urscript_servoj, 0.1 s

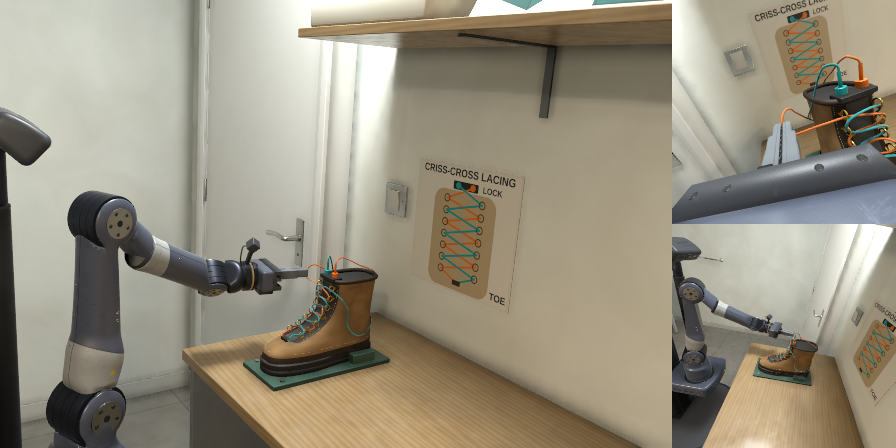R joints -23 11 105 -126 39 134, 586 95 195, 99 -15 -1, -15 -99 -1, 1. Torso joints 307. Base. Camera -205 -1167 642, 56 80 -21, 83 -56 6
servoj([-0.3944, 0.1996, 1.8331, -2.1972, 0.6886, 2.3394])
rq_move(252)
set_torso([0.307])
set_base([0.000, 0.000, 0.0000])

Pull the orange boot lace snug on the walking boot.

servoj([-0.3957, 0.2281, 1.8013, -2.1932, 0.6873, 2.3345])
rq_move(254)
set_base([0.000, 0.000, 0.0001])
